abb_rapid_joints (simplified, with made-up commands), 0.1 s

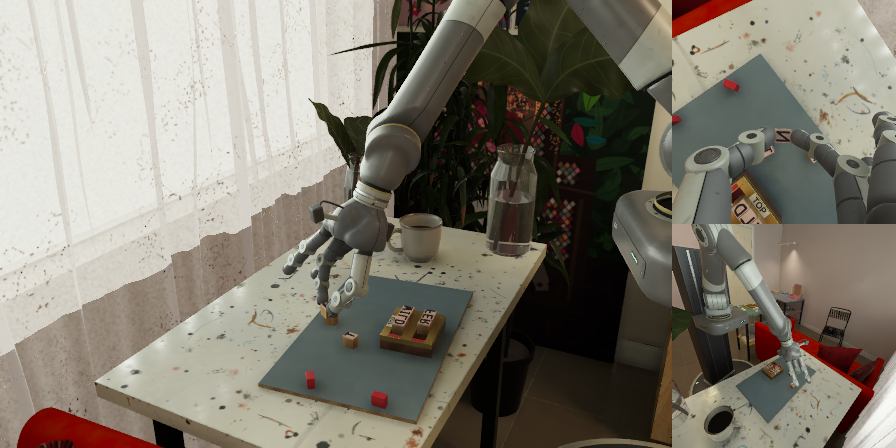R joints 31 37 34 119 -29 11 67, 622 43 97, 36 22 -91, 61 -79 4, 17, tips 0 -22 175, 30 108 170, 0 18 177, -30 108 169. Torso joints 639. Camera 426 984 615, 18 -91 -37, -98 -18 -2
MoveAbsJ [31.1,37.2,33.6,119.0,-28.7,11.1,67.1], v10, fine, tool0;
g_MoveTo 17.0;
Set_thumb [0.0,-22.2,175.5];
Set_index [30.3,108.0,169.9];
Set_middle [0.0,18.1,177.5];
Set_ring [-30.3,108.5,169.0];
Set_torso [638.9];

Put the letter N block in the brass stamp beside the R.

MoveAbsJ [43.9,37.2,43.9,124.2,-24.2,14.8,45.6], v600, fine, tool0;
g_MoveTo 2.1;
Set_thumb [0.0,-17.2,173.8];
Set_index [30.3,103.1,172.3];
Set_middle [0.0,10.5,175.0];
Set_ring [-30.3,100.7,173.9];
